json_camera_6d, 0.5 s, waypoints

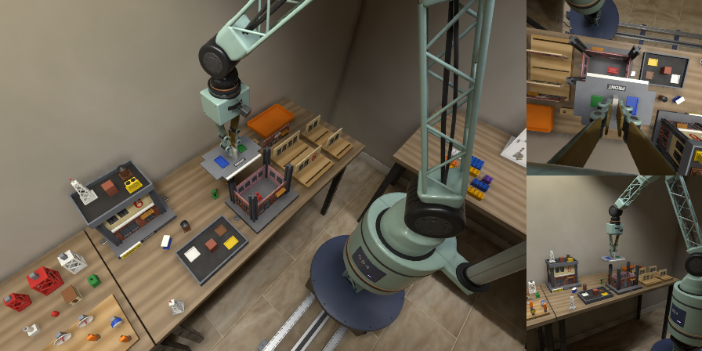R -114 -98 908, -3 59 81, -71 55 -43, 11. Base. Camera 930, 1 -60 -80
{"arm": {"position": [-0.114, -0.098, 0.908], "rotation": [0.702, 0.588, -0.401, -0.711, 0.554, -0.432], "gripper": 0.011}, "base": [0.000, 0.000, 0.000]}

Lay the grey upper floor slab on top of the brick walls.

{"arm": {"position": [-0.017, -0.069, 0.889], "rotation": [0.703, 0.575, -0.419, -0.711, 0.560, -0.424], "gripper": 0.000}, "base": [0.000, 0.000, 0.000]}
